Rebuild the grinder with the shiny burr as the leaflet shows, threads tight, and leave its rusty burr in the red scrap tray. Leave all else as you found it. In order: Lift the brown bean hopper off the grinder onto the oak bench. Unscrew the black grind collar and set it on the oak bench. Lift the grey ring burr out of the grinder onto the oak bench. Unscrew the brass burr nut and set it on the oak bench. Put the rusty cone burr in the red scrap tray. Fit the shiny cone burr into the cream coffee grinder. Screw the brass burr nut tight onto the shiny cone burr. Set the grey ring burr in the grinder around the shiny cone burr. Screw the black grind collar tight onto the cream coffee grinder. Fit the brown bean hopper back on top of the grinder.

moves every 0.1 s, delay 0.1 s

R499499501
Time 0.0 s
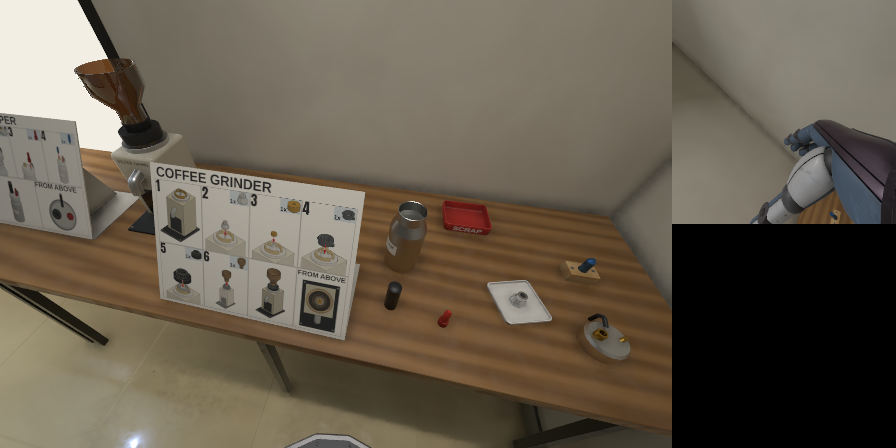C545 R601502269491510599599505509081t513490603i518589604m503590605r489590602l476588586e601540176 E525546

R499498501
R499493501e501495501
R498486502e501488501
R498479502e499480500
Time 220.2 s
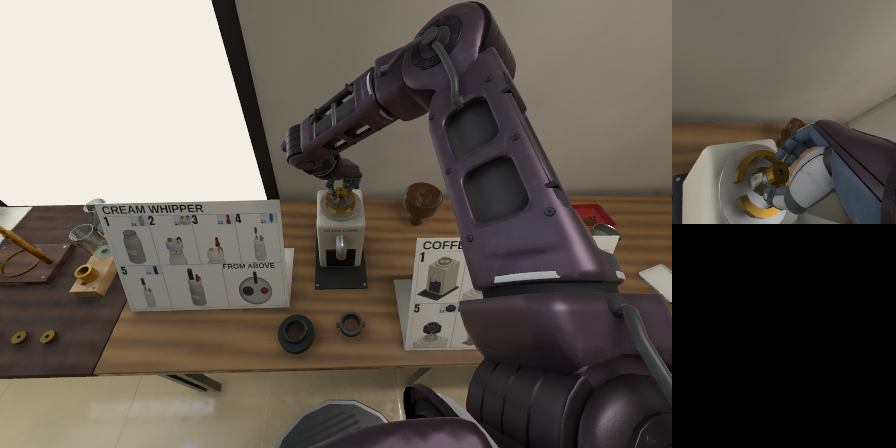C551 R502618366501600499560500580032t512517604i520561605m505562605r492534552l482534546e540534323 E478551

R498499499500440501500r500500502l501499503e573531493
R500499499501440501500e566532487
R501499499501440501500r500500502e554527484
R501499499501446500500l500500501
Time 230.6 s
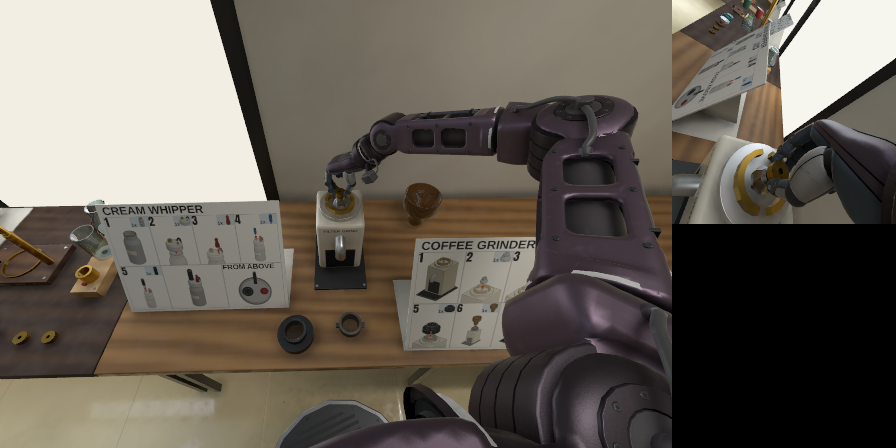C551 R502618366501600500417501555014t512526604i521553606m504552605r492534548l482534544e569547317 E478551

R499499499499534501500e504506499
R499499499500536500500t505523491r500501499l500501499e503516500
R499499499500545500500
R499499500501553500500
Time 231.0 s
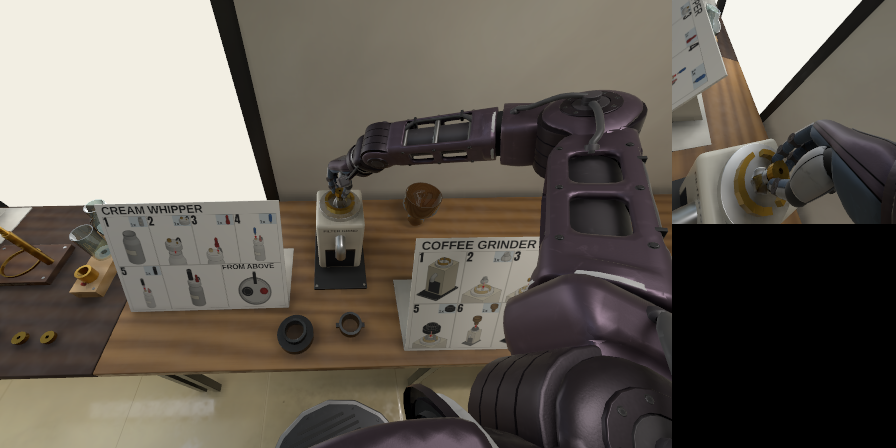C551 R502618366501600499454501589014t512526604i521553606m504552605r492535548l482535543e569550317 E478551

R499499500501557500500e471502513
R499499500501557500500e461494515
R499500500500557500500e450483515
R499500500500557500500e443474512
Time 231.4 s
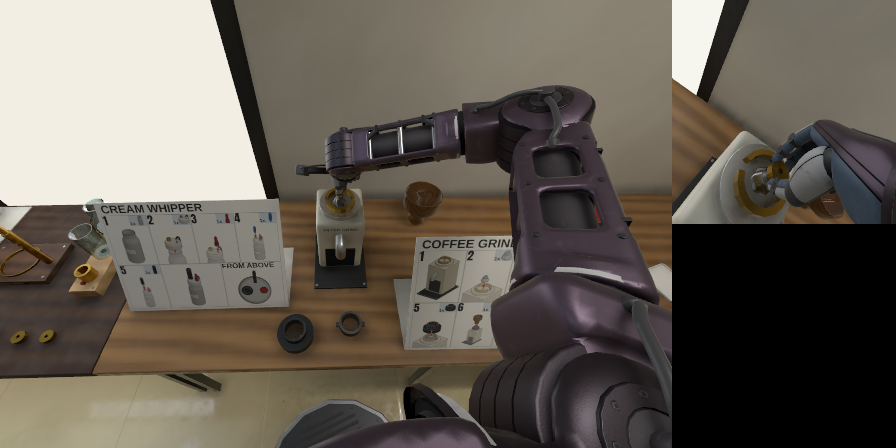C551 R502618366500600500529500596014t512526604i521552606m504552605r492535547l482535543e555548322 E478551

R500500500500557499500i496486495m501491496r499501499e436472508
R500500500499558499500e433474502
R501500500499558499500e433481497
R500499500500551499500e442489494
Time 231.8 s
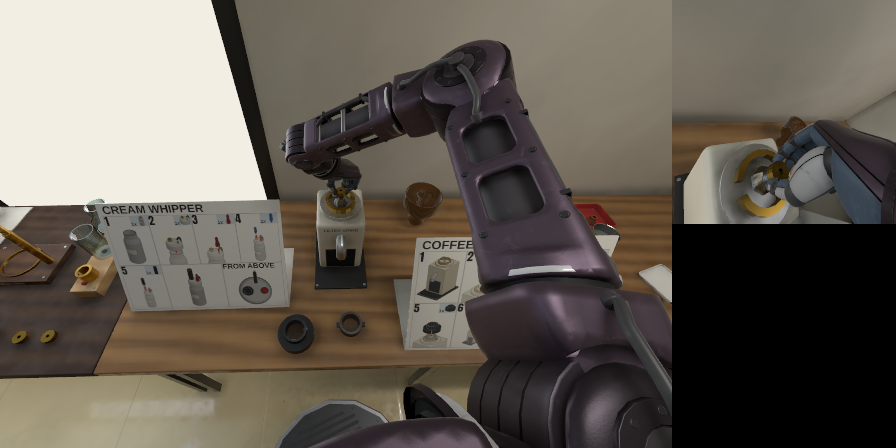C551 R502618366500600500588500548015t513525604i520553606m505552605r491536547l482535542e530539324 E478551

R500499500500531500500
R500499500500513500500
Re495499499
R500500499500501500500
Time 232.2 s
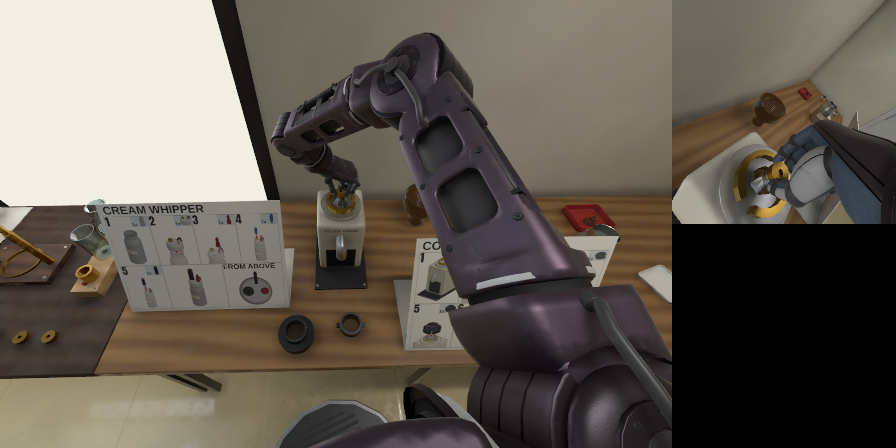C551 R502619366501600500597499522015t512525604i519552606m505552605r491536547l482535542e521539323 E478551

hold
hold
R500499499500499500500t504522491i498487495m500492496
R500499499500497500500t502511497i499494498m500496498
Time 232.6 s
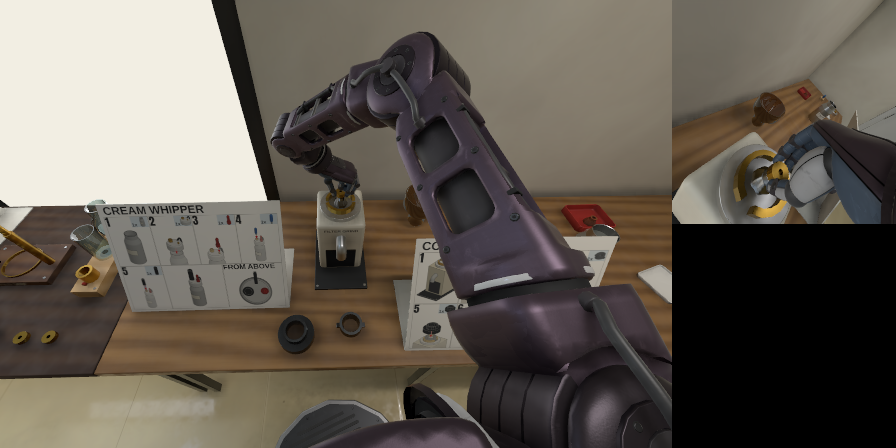C551 R502619366501600500598499522015t512525604i519553606m505552605r491536547l482535542e521539323 E478551

R500499499500491500500t500499500i500501500m500501500
R500499499500482500500t500498500i500503500m500503500
R500500500499465500500t500496500i500505500m500505500
R500500499499450500500t500493500i500509500m500509500r500500501l500499501e536488500
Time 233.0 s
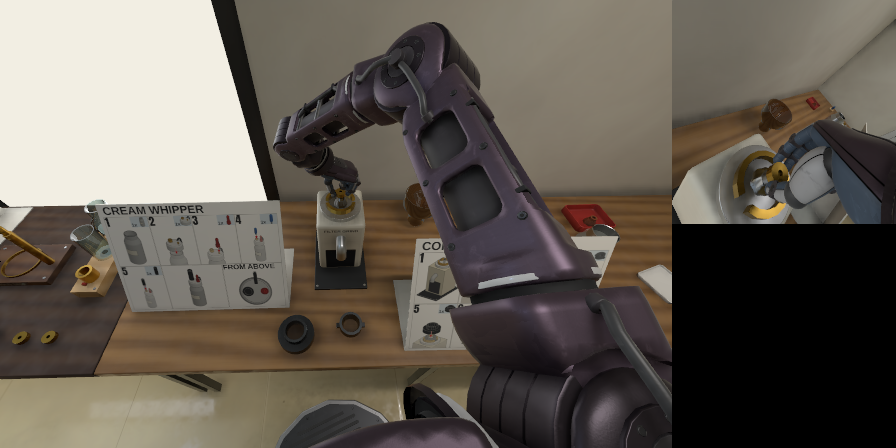C551 R502619366501600501592499539020t513522605i520555606m504554605r491536547l482535542e523537322 E478551

R499500497499442500500t500493500i500507500m501507501r500498505l500498504e556500501
R498499497499440501500i500504500r500499504l500499503e570515500
R498498499500440501500t500499500r500499506l501499505e574526496
R499499499501439501500t500502500e572532491
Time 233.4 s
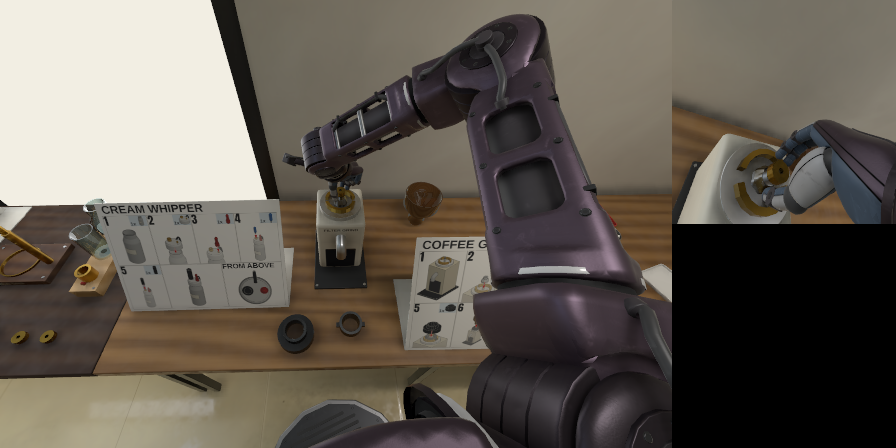C551 R502618366501600499537501593035t513515605i520562606m505562606r491535551l481534546e542535323 E478551

R499499499501439501500r500499504l501499503e563531486
R501498499501441500500r500500502e548523485
R500499499500449500500l500500501
R500499500500459501500l500500501
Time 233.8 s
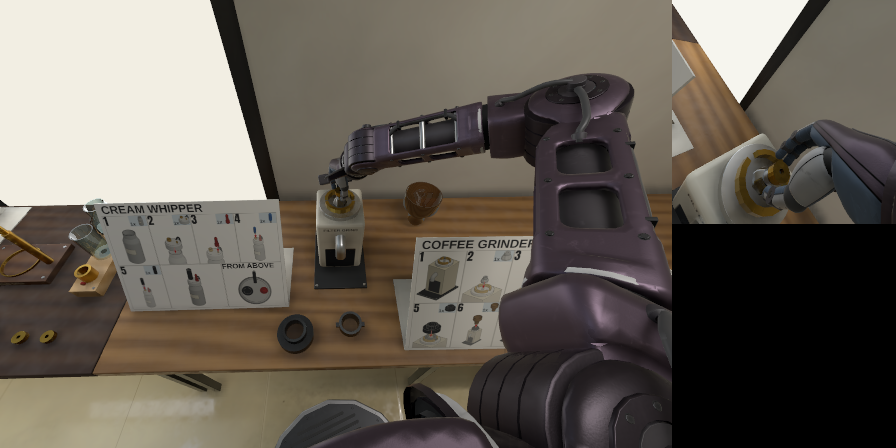C551 R502618366501600500458501591033t513517605i520562606m505562606r491534555l482533549e565546318 E478551

R499500500500464501500
R500499501501466500500e505506498
R500499501501467500500
R500499500500466500500e504529499
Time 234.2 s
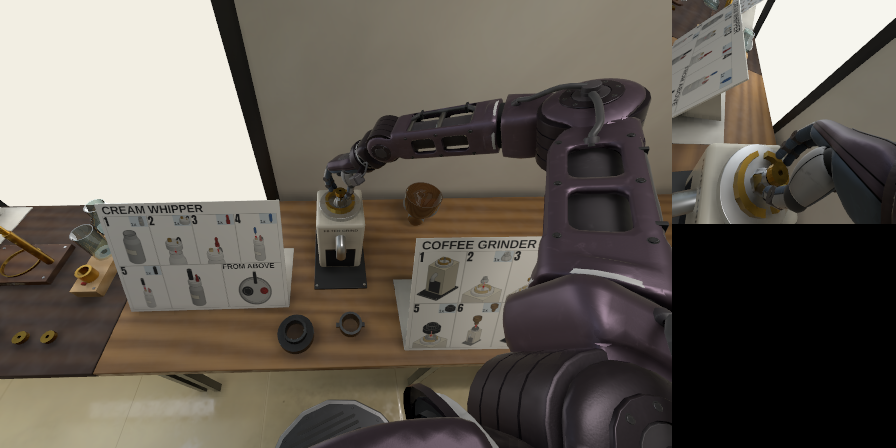C551 R502618366501600500420501560032t513517605i520562606m505562606r491534555l482533550e569546317 E478551

R500499499500465500500
R499500498500458500500
R498499498500451500500
R498500498500444500500
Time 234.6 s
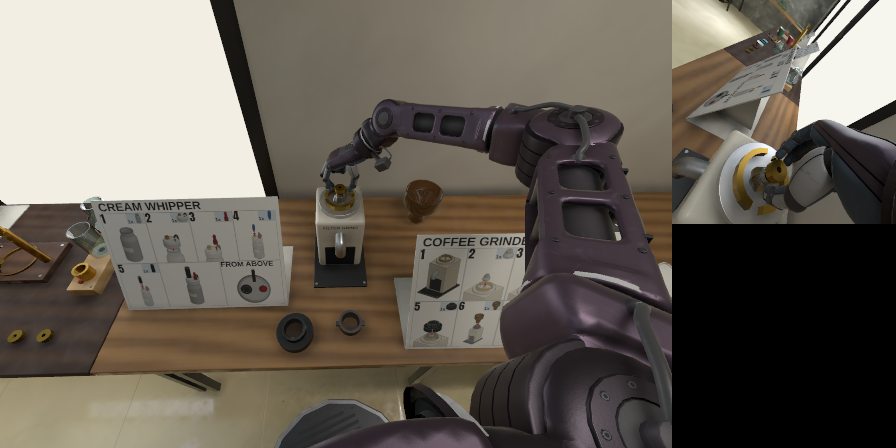C551 R502616366501600500400501503032t513517605i520562606m505562606r491534555l482533550e565557319 E478551

R499500498500441500500e444510517
R499500498500456500500
R498499498500478500500e472497506
R500500498
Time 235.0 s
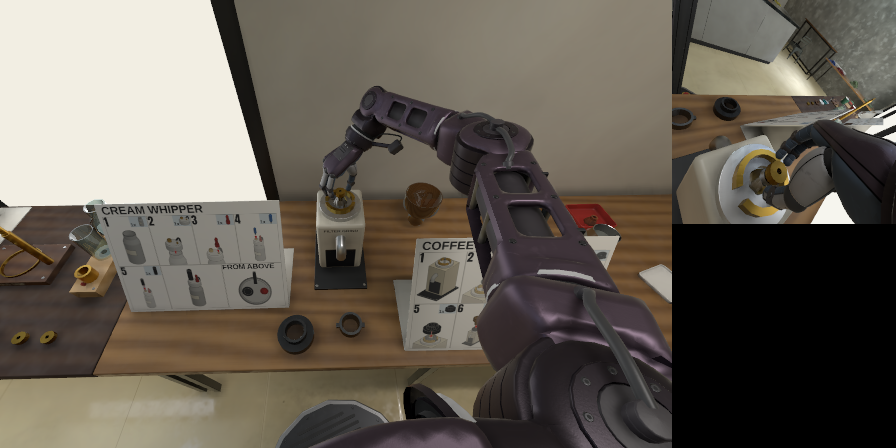C551 R502618366500600500416500447032t513517605i520562606m505562606r491534555l482533550e549562323 E478551

hold
hold
hold
Rt500503500i500496500m500497500
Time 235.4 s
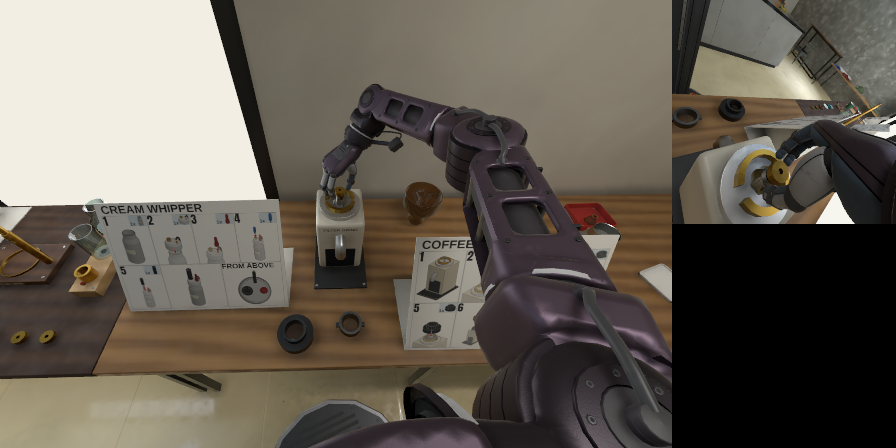C551 R502618366500600500416500446032t513517605i520562606m505562606r491534555l482533550e548561324 E478551

Rt500505500i500494500m500494500
Rt500505500i500494500
Rt500505500i500493500m500494500
Rt500504500i500493500m500494500
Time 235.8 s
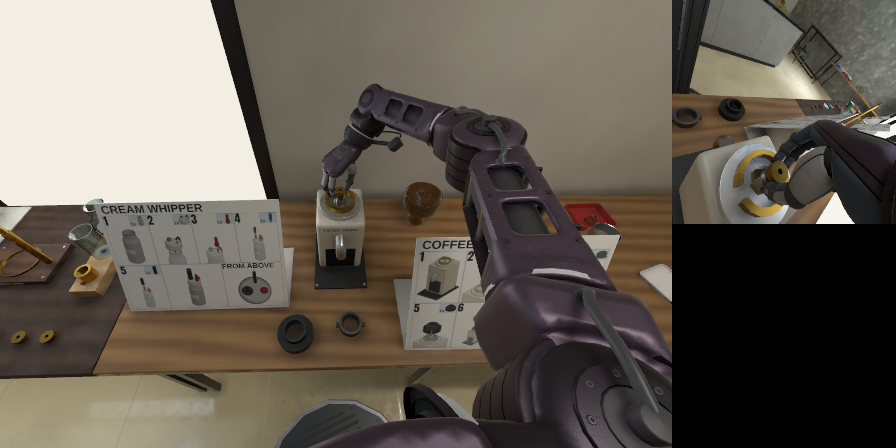C551 R502618366500600500416500446021t513522605i520555606m505556606r491534555l482533550e548561324 E478551

Rt500504500i500493500m500494500
Rt500502499i500497499m500498499
Rt501513496i499493497m499494497r500500499l500500499
Rt502522492i498489495m499490495r500500497l501500498
Rt502526490i498486495m499488494
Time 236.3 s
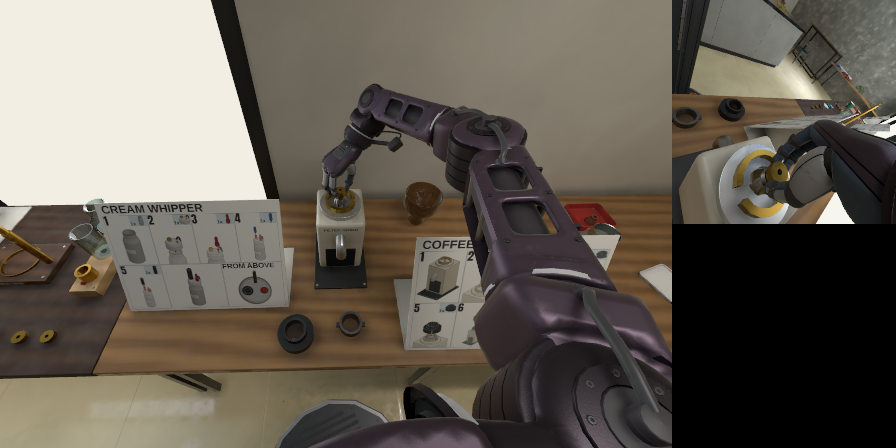C551 R502618366500600500416500446018t513523605i520553606m505553606r491534555l482533550e548561324 E478551

Rt502524491l501501498
R499499499500515500500t502524491i497486495m500488494r500500498l501500498
R500499499501536500500r500500498
R500499499501551500500r500500498l500500498
